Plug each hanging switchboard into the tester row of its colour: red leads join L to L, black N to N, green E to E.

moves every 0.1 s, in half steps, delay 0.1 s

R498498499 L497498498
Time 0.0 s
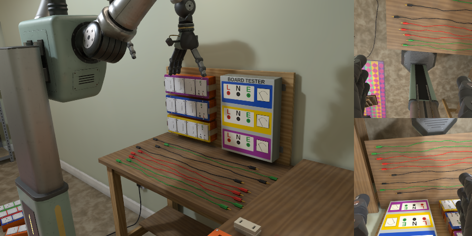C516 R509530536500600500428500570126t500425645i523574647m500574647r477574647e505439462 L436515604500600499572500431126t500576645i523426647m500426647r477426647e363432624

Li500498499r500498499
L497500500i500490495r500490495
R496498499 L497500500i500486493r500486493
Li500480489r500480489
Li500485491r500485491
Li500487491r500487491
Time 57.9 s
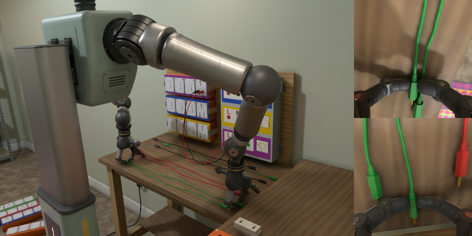C516 R548649489505600506570492571008t500486629i523602629m500511631r477603629e548527427 L428648597498600498439497421008t500515629i523400632m500489631r477397629e380527626

Rt500503498i500497502m500494497r500497503 Lt500497498i500499499r500503503
Ri500496503m500494497r500496504 Lm500506497r500504503
Rr500498502 Lt500496498i500500499m500506497r500504503
Lm500507497
Ri500498502 Lt500495498i500500499m500508496r500503502
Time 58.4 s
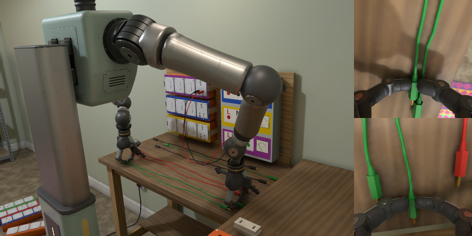C516 R548649489505600506570492571006t500486629i523600631m500510631r477599632e548527427 L428648597498600498439497421006t500514629i523401633m500490631r477401632e380527626

hold
Lt500494497i500499500m500509495r500503503
Lt500493496m500510494
hold
R498500499 Lt500492496i500501501m500512493
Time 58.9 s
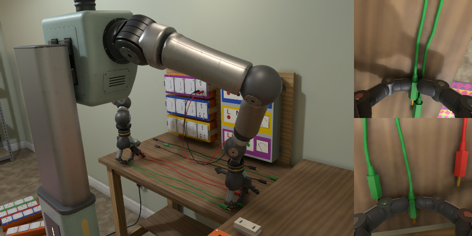C516 R548649489505600506570492571006t500486629i523599632m500510631r477600632e548527427 L428648597498600499439498421006t500514629i523402633m500490631r477403634e379527626

Lt500492495i500504503m500513492r500501500
hold
Lt500491494i500502501m500514491r500502501
Lt500490494i500503502m500515491r500505504
R497500498 Li500505503m500516490r500504503
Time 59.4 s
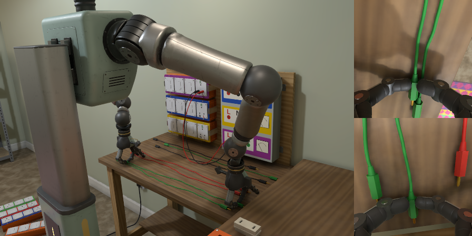C516 R548649489505600507570492571006t500486629i523600632m500510631r477600632e548527427 L428648597498600499439498421005t500514629i523403634m500490631r477403634e379527626

Li500506504r500505504
Lt500489493i500506504m500517489
R498500499
Lt500488493m500519488
R498498499 L496500499
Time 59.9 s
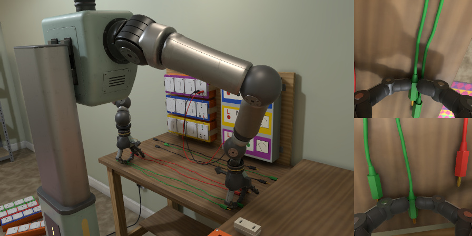C516 R548649489505600507570492571006t500486629i523600632m500510631r477600632e548527427 L428648597499600499439498421005t500514629i523405635m500491631r477405635e379527626

R498494499 L497496498t500487492m500520487
R497486500 L498488499t500486491i500505503m500521485
R499476502 L498478499
R499470502t500504498i500498501m500494497 L505468494t500485491i500504503m500522484r500503502
R498466503500496500500 L519462484498504499500
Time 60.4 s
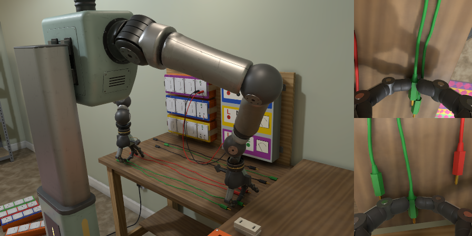C516 R548646489505600506570492571006t500486629i523598633m500510631r477600632e548526426 L427645597498600498439498421005t500514629i523410638m500491631r477408638e378525627

R498466509500488500500t500505498i500498502m500492496r500499501 L531452478500512497500t500484490i500503502m500524483
R501464516501478498500 L538438479502524497500e533474512
R504464525502470497500t500506497i500498502m500490495 L542424486502534497500t500484489i500502501m500525481r500502501
R505466531501466498500 L543416492502536497500t500484488m500526480
R507470535501468498500t500507496i500499500m500488493r500499501 L541414498502534497500t500483488i500501501m500526479r500503501
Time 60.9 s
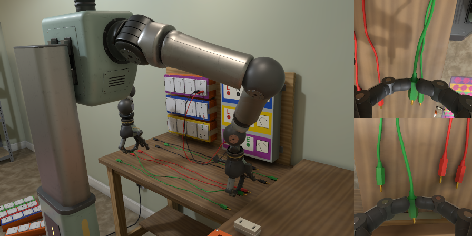C516 R548637493505600508558490581006t500486629i523596635m500510631r477599633e549522425 L436630593500600499426500432005t500513630i523414641m500490632r477411639e384519629

R510474540501468498500 L542412506501534496500t500483487i500502501m500527478r500503502
R512476544502468497500t500508496i500499501m500487492 L543408512501536496500e520446510
R514478548504468498500 L544406515504534495500t500482487i500502501m500528477r500503502e521444508
R513482549503470500500t500509495i500497502m500485491r500499501 L544410518502532497500e521448505
R515482553501470498500i500499501m500484490e515504543 L546412522502534497500t500481486i500501501m500529476e519436504
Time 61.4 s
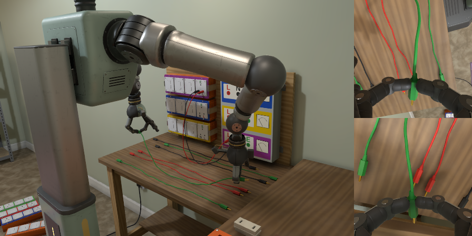C516 R551630504504599511531488594006t500487629i523595636m500510631r477598633e552522431 L448606595505600501408505460005t500513630i523416642m500490631r477414642e389506632

R516484556502468497500e514502548 L547412524502534497500i500502501m500530475e520426500
R519486559502468497500t500510494i500499500m500483489r500499501 L547414527502534497500t500480485m500530474r500502501e518428499
R518490560502468497500i500501499m500482488 L550418530502534497500e522428494
R520490564502468497500t500511493r500499501 L553420532504536495500t500480484i500501501m500531472r500502501e519434491
R520492567504468498500t500512493i500498501m500481487r500499501 L555426530501536496500e516450492
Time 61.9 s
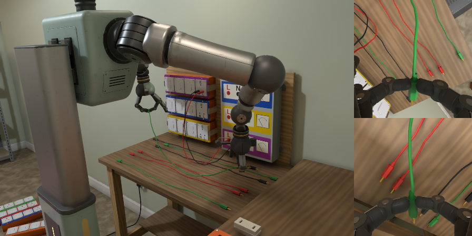C516 R557626520502599514501486599005t500487629i523592637m500510631r477596635e555523443 L462582602509600501401509492005t500513630i523418643m500491631r477417643e394487631

R520492567504468498500 L557434530501534496500t500479483i500502501m500532471r500502501e526452489
R519494566502468497500t500512492m500480486r500499501 L560442530504534495500e532448487
R517496565501468498500t500513492i500497502m500479485 L560450530504534495500t500478482m500533469r500502501e536458485
R517498565502466497500 L564454527502536497500
R517498565502466497500t500514491i500497502m500478484r500499501 L565464526502536497500i500502501m500534468r500502501
